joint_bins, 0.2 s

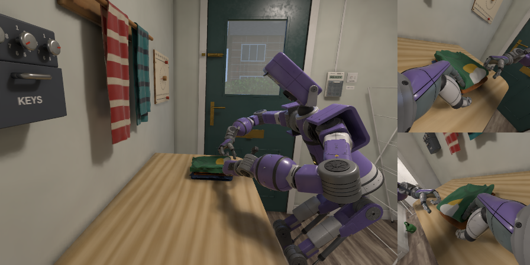R joints 106 72 -94 113 -41 30 173, 439 -116 59, -36 73 -59, 89 45 1, 18, tips 15 23 124, 16 70 125, 6 43 74, -10 40 67. L joints 89 68 -75 119 114 -28 17, 429 72 60, -34 -73 -58, -90 43 -1, 19, tips 15 -23 124, 15 -70 125, 6 -44 74, -10 -40 66. Torso joints 338. Base. Camera 555 1020 449, 6 -98 -21, -100 -6 2

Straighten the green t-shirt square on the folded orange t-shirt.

125 131 128 133 128 119 127 49 128 128 128 128 128 128 128 128 128 128 128 128 135 131 116 132 126 141 129 50 128 128 128 128 128 128 128 128 128 128 128 128 128 128 128 128
